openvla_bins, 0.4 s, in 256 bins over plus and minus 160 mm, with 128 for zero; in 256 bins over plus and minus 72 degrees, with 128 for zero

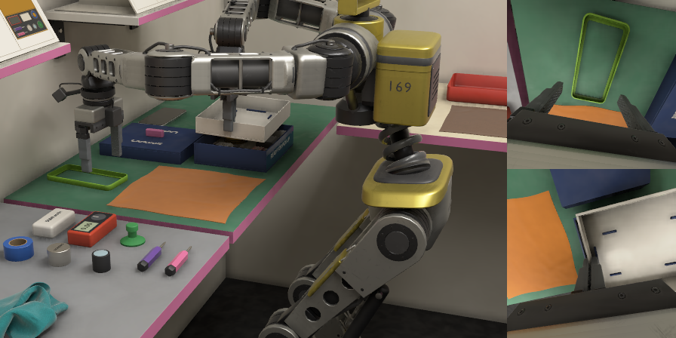R -53 -97 1853, -2 92 39, 33 -36 87, 2. L -318 -23 1765, -1 94 34, 41 -31 86, 101. Base. Camera 639, 0 -94 -34

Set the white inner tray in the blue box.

130 139 130 129 128 128 8 114 139 138 128 128 128 234 128 128 128
